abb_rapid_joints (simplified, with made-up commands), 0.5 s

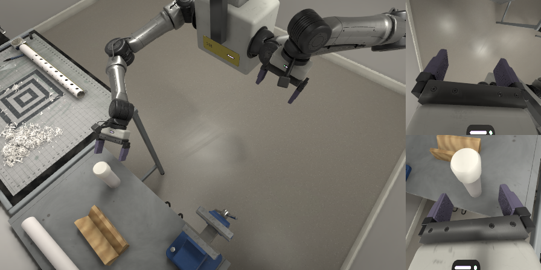R joints 78 19 -82 78 -145 47 52, 732 -12 132, 79 33 -52, 39 -92 0, 94. L joints 20 123 14 116 -46 90 36, 313 386 431, 22 -11 -97, 8 -99 13, 94. Torso joints 412. Base. Camera 792 566 978, -36 -37 -86, -66 75 -4
T_ROB_R: MoveAbsJ [77.8,19.2,-81.6,78.1,-144.6,46.9,51.7], v10, fine, tool0;
T_ROB_R: g_MoveTo 94.0;
T_ROB_L: MoveAbsJ [19.8,123.0,14.5,116.4,-45.7,90.0,36.0], v10, fine, tool0;
T_ROB_L: g_MoveTo 94.0;
Set_torso [412.3];
Set_base [0.0,0.0,0.0];

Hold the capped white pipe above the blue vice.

T_ROB_R: MoveAbsJ [76.5,10.1,-82.3,59.6,-142.0,37.9,45.5], v150, fine, tool0;
T_ROB_R: g_MoveTo 77.8;
